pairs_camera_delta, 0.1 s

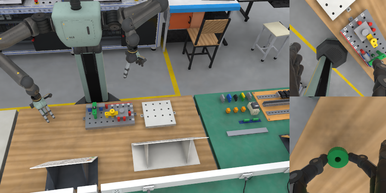R -704 109 1602, -4 64 76, 74 53 -41, 33, tips 0 -26 144, 23 85 142, 0 25 146, -23 89 140. L -78 -175 1478, -4 64 77, -59 61 -53, 126, tips 0 76 145, 23 -74 147, 0 -74 147, -23 -74 147. Base. Camera 1379, 4 -64 -77

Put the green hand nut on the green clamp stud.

R: position x=+41 y=-15 z=-15 rotation rx=+0.2 ry=-0.1 rz=+0.1 grip=-15 thumb thumb_x=+0 thumb_y=+16 thumb_z=-6 index index_x=+0 index_y=+4 index_z=-3 middle middle_x=+0 middle_y=-25 middle_z=-9 ring ring_x=+0 ring_y=-5 ring_z=+3 | L: position x=+0 y=+0 z=+0 thumb thumb_x=+0 thumb_y=+0 thumb_z=+0 | base forward=+0 left=+0 turn_left=+0.0
